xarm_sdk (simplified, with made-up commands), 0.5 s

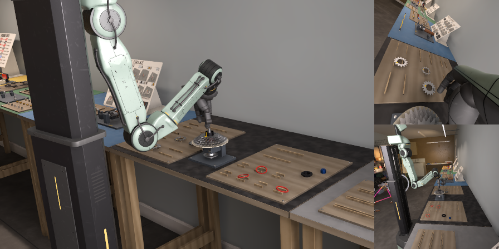R 487 -19 131, -1 1 -100, 62 78 1, 49, tips 8 8 139, 19 98 144, 8 53 90, -13 48 80. Base. Camera -890 -1222 691, 70 65 -29, 66 -75 -8
arm.set_servo_cartesian([487.5, -19.2, 131.2, 179.7, -0.8, 141.4])
arm.set_gripper_position(358)
arm.move_thumb(7.6, 7.6, 138.6)
arm.move_index(19.4, 97.9, 143.6)
arm.move_middle(8.1, 52.7, 89.6)
arm.move_ring(-13.4, 48.3, 79.8)
base.move(0.0, 0.0, 0.0)

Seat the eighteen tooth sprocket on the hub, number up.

arm.set_servo_cartesian([494.5, -30.8, 94.5, 178.9, -0.1, 160.0])
arm.set_gripper_position(310)
arm.move_thumb(19.1, 14.2, 142.6)
arm.move_index(19.5, 97.7, 143.4)
arm.move_middle(8.1, 52.9, 89.3)
arm.move_ring(-13.5, 48.3, 79.9)
base.move(-0.1, 0.0, 0.1)
